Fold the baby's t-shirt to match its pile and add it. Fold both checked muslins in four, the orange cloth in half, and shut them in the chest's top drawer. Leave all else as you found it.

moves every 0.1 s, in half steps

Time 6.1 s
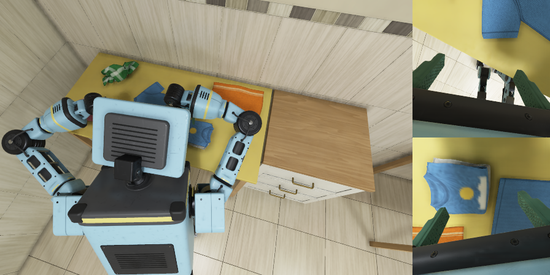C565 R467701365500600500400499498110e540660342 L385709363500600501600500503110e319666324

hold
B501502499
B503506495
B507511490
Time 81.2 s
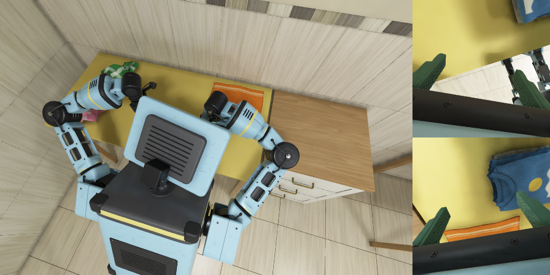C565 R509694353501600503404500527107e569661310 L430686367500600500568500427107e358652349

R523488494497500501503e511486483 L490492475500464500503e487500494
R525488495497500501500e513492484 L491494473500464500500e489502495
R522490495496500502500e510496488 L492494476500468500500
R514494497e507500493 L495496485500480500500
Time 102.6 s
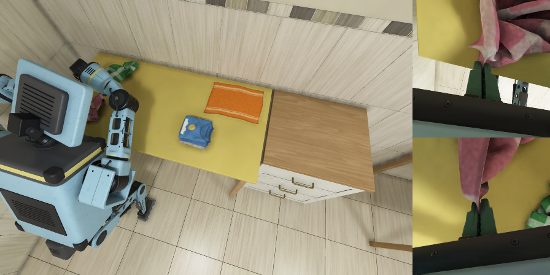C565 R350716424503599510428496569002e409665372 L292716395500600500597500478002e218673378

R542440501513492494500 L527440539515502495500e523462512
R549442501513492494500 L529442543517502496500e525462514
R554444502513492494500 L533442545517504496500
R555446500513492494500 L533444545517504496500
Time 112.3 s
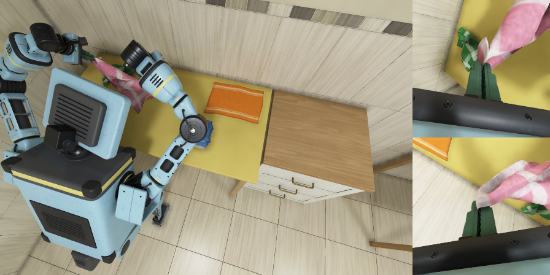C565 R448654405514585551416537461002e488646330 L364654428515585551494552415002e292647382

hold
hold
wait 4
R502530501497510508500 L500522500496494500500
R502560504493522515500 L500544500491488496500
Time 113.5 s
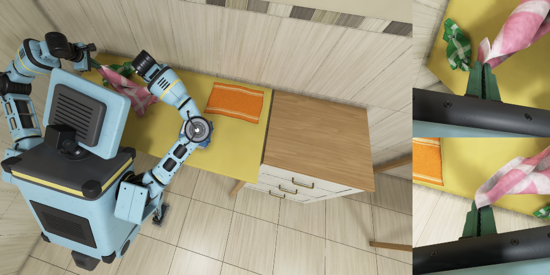C565 R449673407512590542404521482002e491654333 L364669429512589544508544410002e291653385

R507556514491526513500 L503548507489486495500e500514507
R510554518491526513500 L505548510489484495500
R510552518492528512500 L505546515491482496500
R510550521492528512500 L508546517491482496500
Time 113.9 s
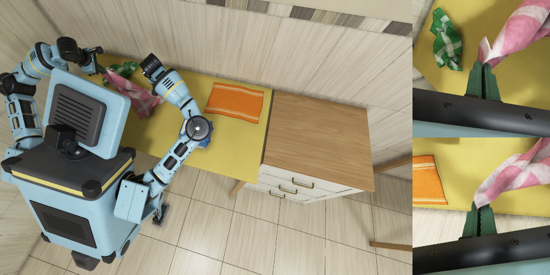C565 R452685411511594533401511502002e491659336 L365679432510592539521536409002e292656387

R511548524492526512500 L510546518489482495500
R511548524492526512500e492516516 L510546521489482495500
R511548524492528512500 L512546522491482496500
R512548522492528512500 L512544522491482496500
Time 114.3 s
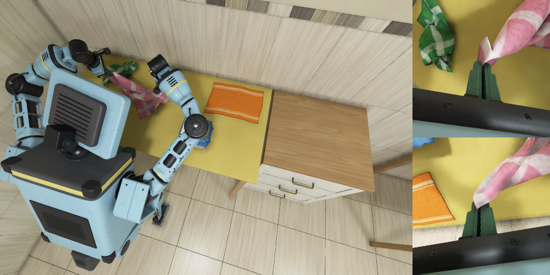C565 R454696416508596525402503522002e490663340 L368689437508594532534528410002e295661390

R510552521492526512500 L512544522491480496500
R509552520492526512500 L512542522492482495500
R509552520492528509500 L513542520491482496500e519514508
R510552518491528506500 L511542519491480496500
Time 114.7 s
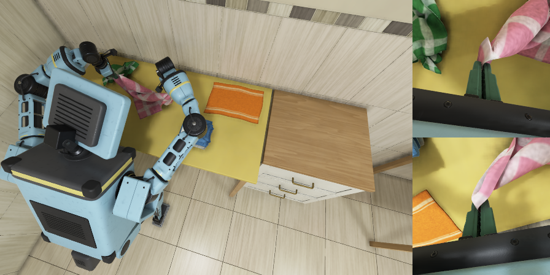C565 R456707421505598517409497542002e488669344 L371699442507596526548520414002e300665392

R509552515491528506500 L511540517491480496500
R509554515493530507500 L509538515492480495500
R506556516493530507500 L510538514493478496500
R507550514494526506500 L510536511494480498500
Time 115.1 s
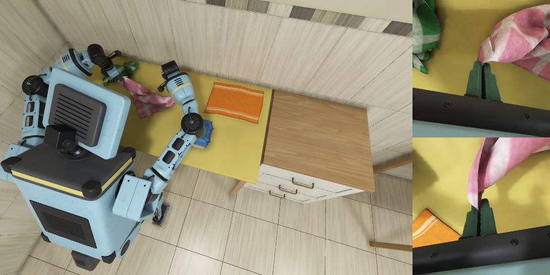C565 R458719424503599510421496561002e485675347 L373707445506598521561513422002e304669394

R503530509496516502500 L506522506496488500500
R501510503
hold
hold
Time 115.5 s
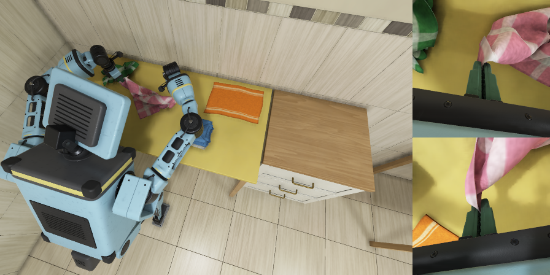C565 R458722425503600509424496565002e483677349 L373709445505598520564512424002e306670395

hold
R502500501
hold
hold
R506512502500500500518
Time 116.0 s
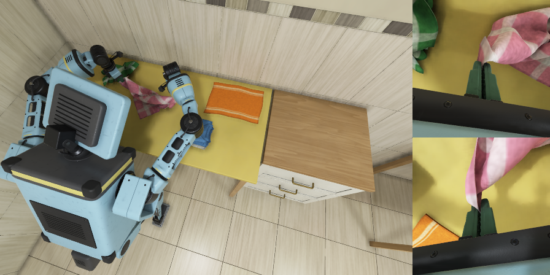C565 R458722425503600509424496565003e483677349 L373709446505598520564512424002e306670395

R512520503499500502538
R513512501
R508494498500502500500
R492472490497514501500 L500500500
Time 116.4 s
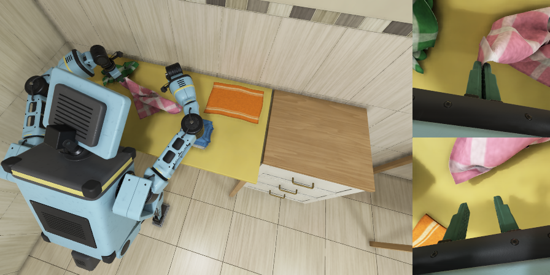C565 R460723425502600508425496566040e484678348 L373709446505598520564512424002e306670395

R476454482496528502500
R466448478496534502500
R466452478493534503500
R465462480493534503500
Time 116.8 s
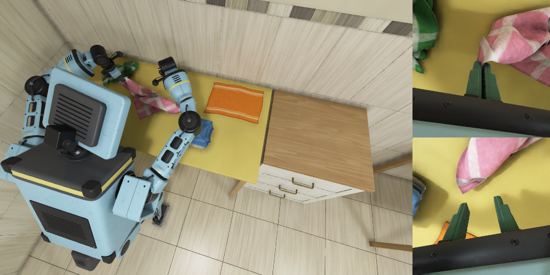C565 R454712420502600503444498583040e482673349 L373709446505598520564512424002e306670395

R464472479493534503500e487476501
R462484478495534504500 Le498498499
R461494479498534503500
R461498479499534502500
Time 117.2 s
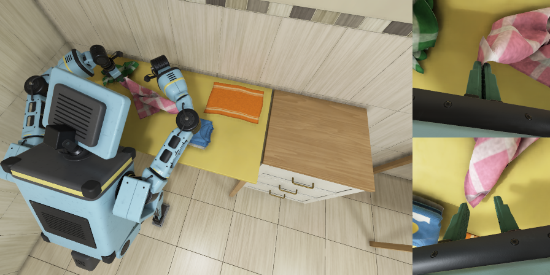C565 R445709415500600500467500595040e481668349 L373709446505598520564512424002e306670395

R458504477500534500497
R453502477500534500500
R454502475500534500500
R453502477500534500500
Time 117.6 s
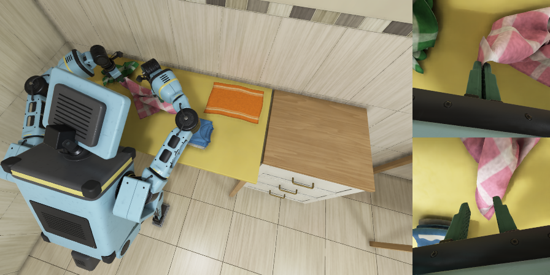C565 R435710410500600500493500600037e480668349 L373709446505598520564512424002e306670395

R453504477500534500500
R452504478500534500500
R452504478500534500497
R453504481501534503500
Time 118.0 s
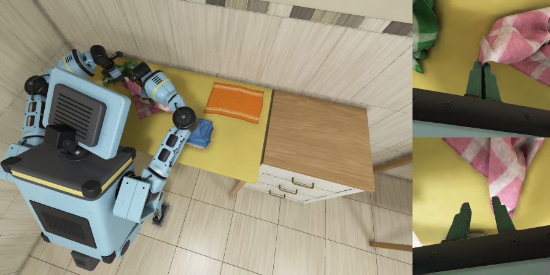C565 R425711405501600500519500598034e477667350 L373709446505598520564512424002e306670395

R455504485501534503500
R458506487500534500500
R459508490500536500500
R459510493500534500500
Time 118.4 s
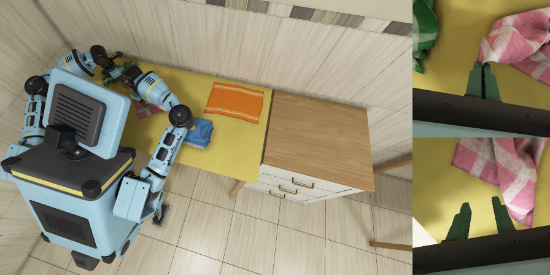C565 R415712403500600500545500590034e473666352 L373709446505598520564512424002e306670395

R463514495500534500500
R464520496500534500500
R464528496500534500500
R463534498500534500500
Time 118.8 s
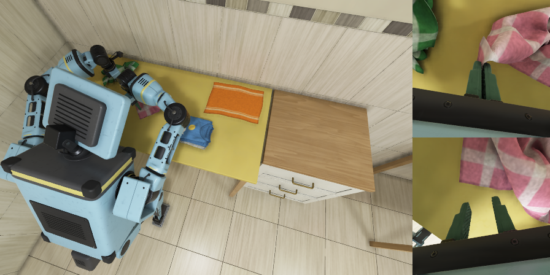C565 R407717402500600500566500575034e468667355 L373709446505598520564512424002e306670395

R465538499502534501500
R467542500502534501500
R468546501500534500500
R469548504500534500500
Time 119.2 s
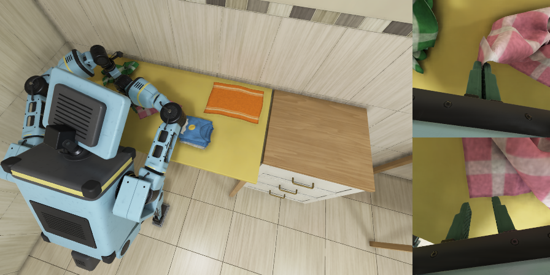C565 R400727402500600500584500555034e463670357 L373709446505598520564512424002e306670395

R469546504500532500500
R482528502500520500500
hold
R502500501502500501500
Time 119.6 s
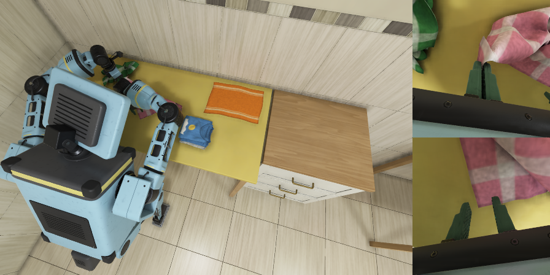C565 R397732402500600500590500544034e460673359 L373709446505598520564512424002e306670395

hold
R501502498500500500497
R507516497
R512532496
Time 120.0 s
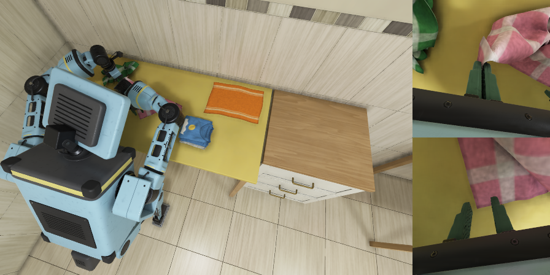C565 R398734402500600500590500544031e461674359 L373709446505598520564512424002e306670395

R512536496
R508530495
R504522498
R501516498e500498500
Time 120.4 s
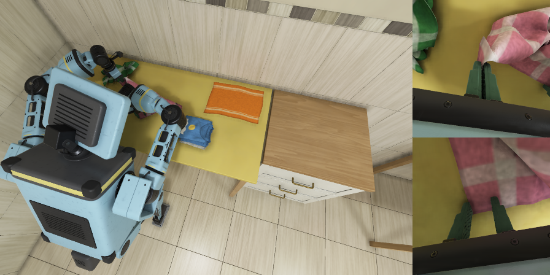C565 R399740401500600500590500544031e463677359 L373709446505598520564512424002e306670395

R500512500e501496498
R500510500e500502500
R500508500500498500497e503506499
hold
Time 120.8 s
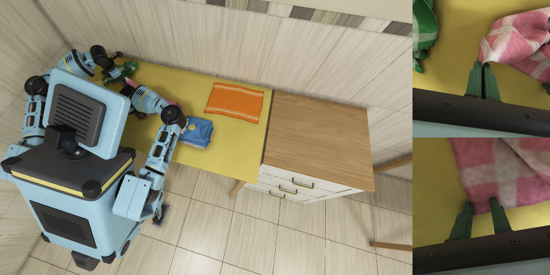C565 R399741401500600500589500545028e463677359 L373709445505598520564512424002e306670395

hold
hold
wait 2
R502508501498500499503
R502508501498500499497
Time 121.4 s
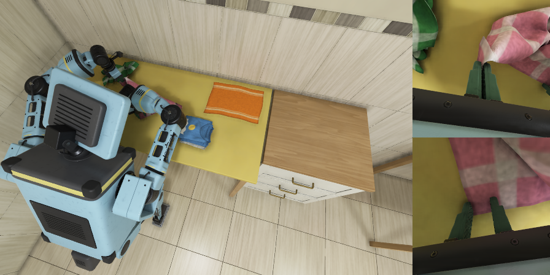C565 R399741401500600500589500545031e463677359 L373709445505598520564512424002e306670395

R503508499
R504508500500500500490
hold
R504508500501500498490
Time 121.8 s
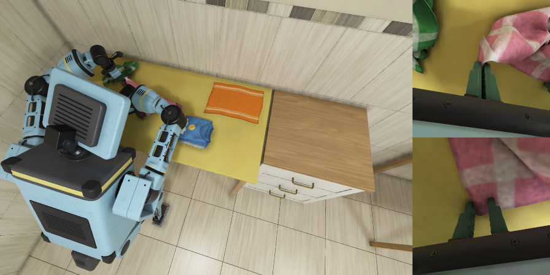C565 R399741401500600500589500545021e463677359 L373709445505598520564512424002e306670395

R506508502501502498490
R506508502498500499494
R506508502498500499494
hold
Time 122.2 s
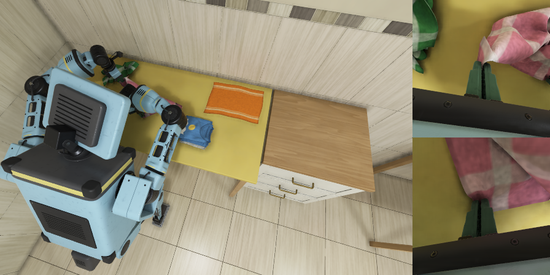C565 R400741402500600500589500545003e463677359 L373709446505598520564512424002e306670395

R504508500500500500495
hold
hold
hold
